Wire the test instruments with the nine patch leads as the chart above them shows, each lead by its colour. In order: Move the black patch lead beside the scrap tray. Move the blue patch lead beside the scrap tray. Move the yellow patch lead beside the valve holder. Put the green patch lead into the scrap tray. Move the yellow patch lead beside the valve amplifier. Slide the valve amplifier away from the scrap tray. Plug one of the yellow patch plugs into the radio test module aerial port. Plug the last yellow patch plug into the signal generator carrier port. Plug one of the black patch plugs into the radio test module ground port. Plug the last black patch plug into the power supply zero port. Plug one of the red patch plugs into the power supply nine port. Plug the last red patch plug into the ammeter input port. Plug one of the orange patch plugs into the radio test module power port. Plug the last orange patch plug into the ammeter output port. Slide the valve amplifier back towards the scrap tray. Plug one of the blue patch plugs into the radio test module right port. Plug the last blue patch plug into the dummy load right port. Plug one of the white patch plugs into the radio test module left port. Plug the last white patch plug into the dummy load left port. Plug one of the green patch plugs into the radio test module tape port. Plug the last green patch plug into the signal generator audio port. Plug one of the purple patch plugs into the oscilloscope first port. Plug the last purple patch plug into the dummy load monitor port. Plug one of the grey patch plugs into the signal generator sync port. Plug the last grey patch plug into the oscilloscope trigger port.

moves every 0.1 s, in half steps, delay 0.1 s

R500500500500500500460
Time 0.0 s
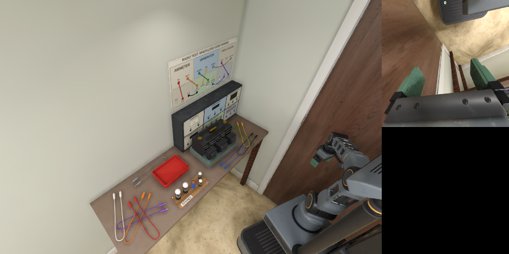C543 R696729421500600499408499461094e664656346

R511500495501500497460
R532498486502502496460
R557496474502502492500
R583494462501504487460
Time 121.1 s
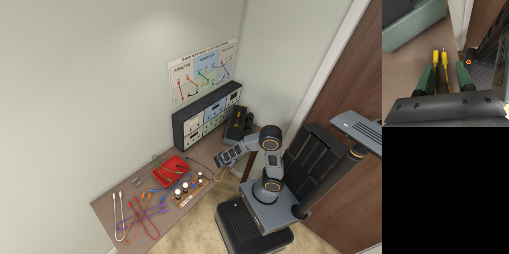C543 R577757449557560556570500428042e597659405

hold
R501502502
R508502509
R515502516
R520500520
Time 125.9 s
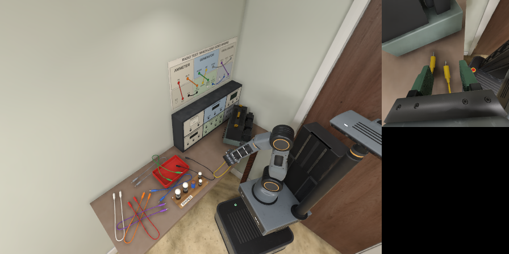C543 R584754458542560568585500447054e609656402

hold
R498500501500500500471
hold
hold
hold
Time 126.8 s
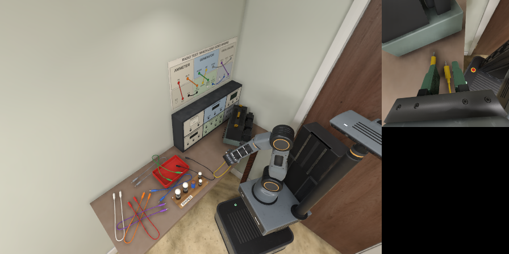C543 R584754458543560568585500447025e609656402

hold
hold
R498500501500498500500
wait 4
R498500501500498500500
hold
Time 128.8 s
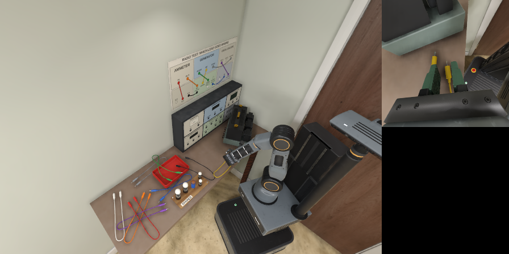C543 R583753458541560568586500448025e611656401

R500464500
R500476500
R500490500
hold
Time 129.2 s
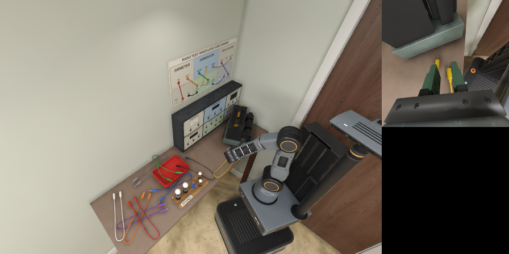C543 R583747458541560568586500448025e616655399

hold
R489482509501508497517
R479470523501516497500
R483496543502520499500
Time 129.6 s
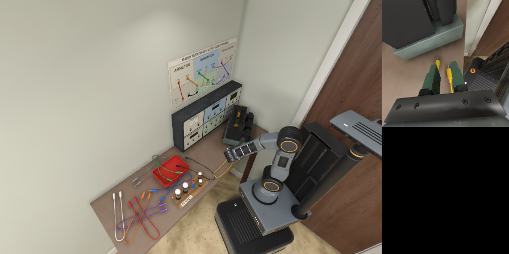C543 R583746459543560568585499447025e615655399

R496532553504520502500
R503550541501516502500
R503550519498510501500
R503532505
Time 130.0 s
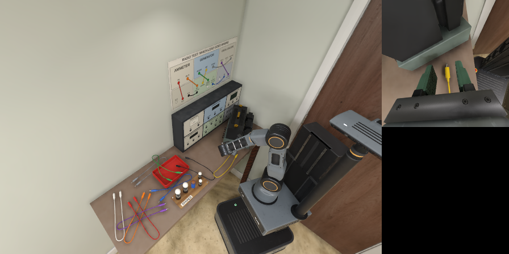C543 R581749468552559561576500435042e604657406

hold
hold
hold
R497500499500500500483
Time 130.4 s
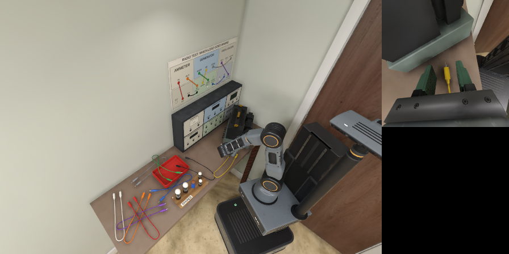C543 R581753468553560560575500434042e601658409

R499504498
R499510498498500501500
R500512500
R498512501
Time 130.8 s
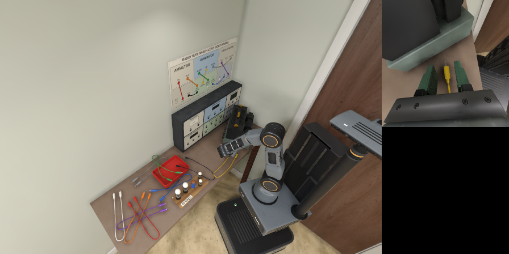C543 R581754468553560560575500434031e600659409

R498512501
R499512498
R500512500
R500512500
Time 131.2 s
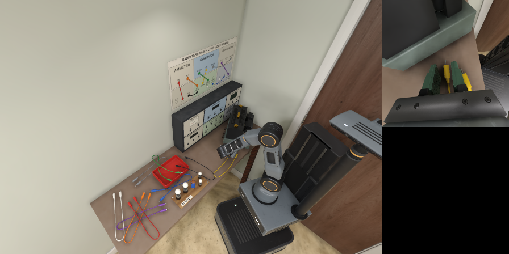C543 R581757468553561560575500434025e598659411

R500510500
R500500500
hold
hold
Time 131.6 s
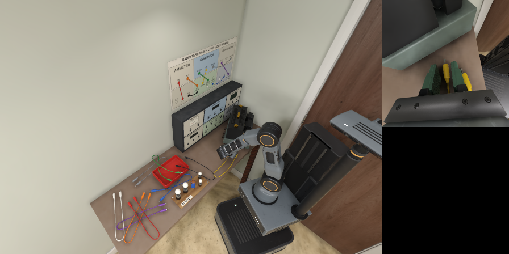C543 R581758468553560560575500434025e598660411

hold
hold
hold
R500500500500500500475
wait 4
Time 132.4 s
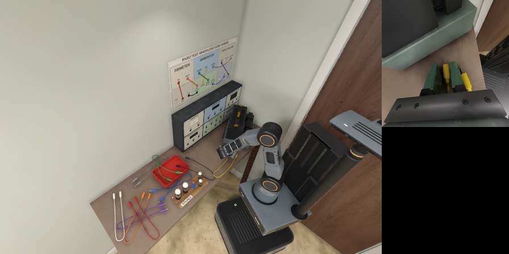C543 R581758468553561560575500434017e598660411

hold
hold
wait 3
R493476497502496499500
R487450494506494498500
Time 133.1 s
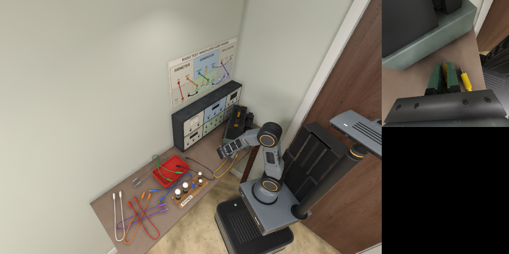C543 R581758468552560560575500434010e599659410

R484424498511492498500
R482408509512492497500
R479400519512488497500
R477400523512484500500
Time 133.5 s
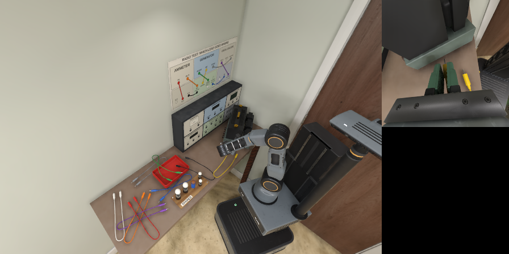C543 R577741469549555567579503439010e609656403

R471396521512482500500
R468384516512480500500
R472360509515478497500
R481336503517480496500
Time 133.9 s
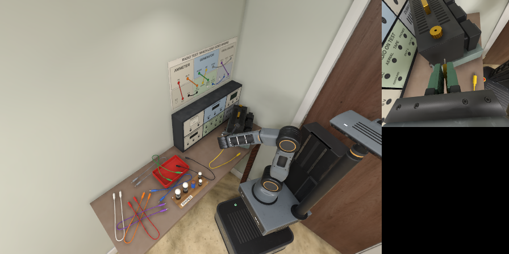C543 R571718473540549578587507451010e620655397

R485322503518480495500
R482314505521478496500
R476318507523470499500
R465324509527464501500
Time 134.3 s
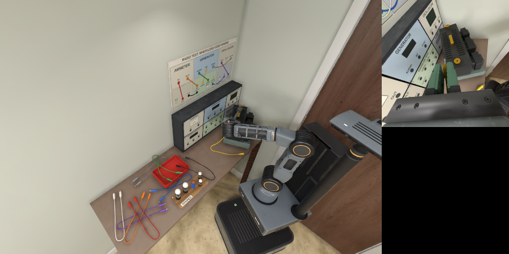C543 R568685473530539587593509464010e629656393

R448340508529458505500
R431360505529456505500
R414366504532458505500
R405370505535460506500
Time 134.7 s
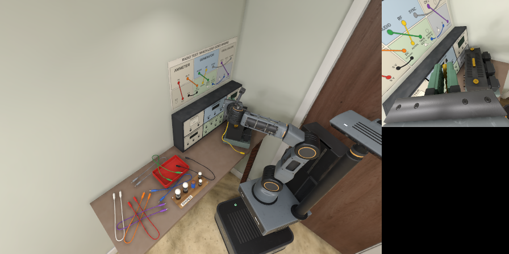C543 R555648475499519598599516498010e631656392

R400368504539458508500
R401368496540456510500
R406394485534458509500
R412426479528462506500
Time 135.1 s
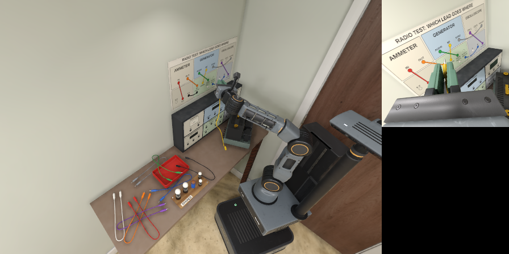C543 R536621475471493595594517530010e622655396

R414456478520464506500
R416476481515466505500
R414486485514468503500
R419488489511470502500
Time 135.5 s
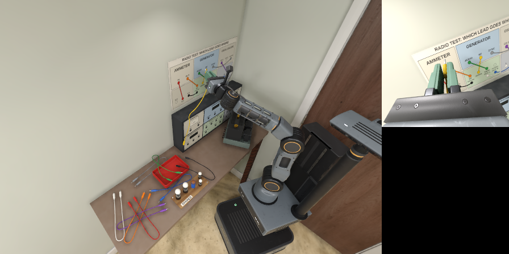C543 R519612471449479584583515554010e615655399

R435490492509476503500
R456492495508482502500
R477494498
hold
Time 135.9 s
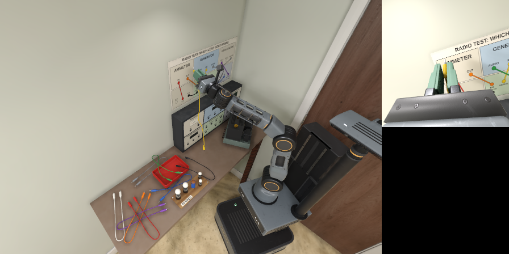C543 R508610469438473574574512566010e610656401

hold
hold
hold
hold
